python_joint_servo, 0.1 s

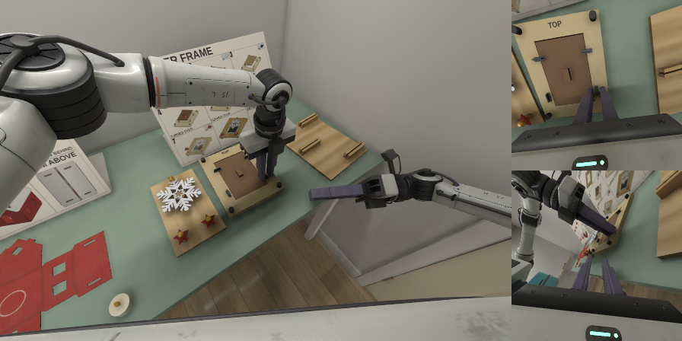R joints 38 68 -72 91 -14 61 -51, 393 -173 852, 6 99 -15, 36 -16 -92, 26. L joints 96 -4 -111 68 -76 73 95, 484 -57 832, 0 0 -100, 45 -89 0, 18. Torso joints 322. Base. Head -4 52. Camera 145 -5 1284, 62 -4 -79, -7 -100 0
right.servo_j([0.667, 1.189, -1.251, 1.593, -0.241, 1.059, -0.882])
right.gripper.move(0.026)
left.servo_j([1.680, -0.063, -1.933, 1.179, -1.323, 1.278, 1.653])
left.gripper.move(0.018)
torso.move(0.322)
base.move(0.000, 0.000, 0.000)
head.move(-0.067, 0.906)

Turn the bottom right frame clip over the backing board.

left.servo_j([1.679, -0.063, -1.933, 1.180, -1.324, 1.276, 1.654])
left.gripper.move(0.000)
head.move(-0.069, 0.906)
